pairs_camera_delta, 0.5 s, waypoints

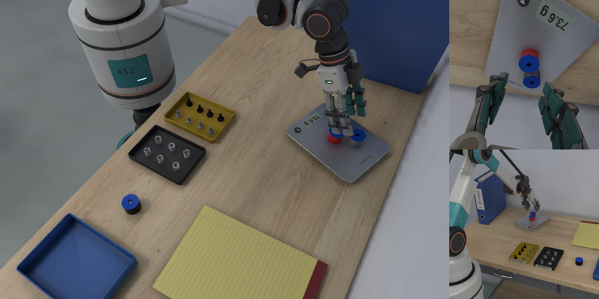R 294 -75 828, 37 74 56, 61 -65 45, 62. Camera 736, -4 -60 -80

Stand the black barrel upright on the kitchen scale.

position x=-184 y=+31 z=-34 rotation rx=+1.1 ry=+8.6 rz=+12.1 grip=-1
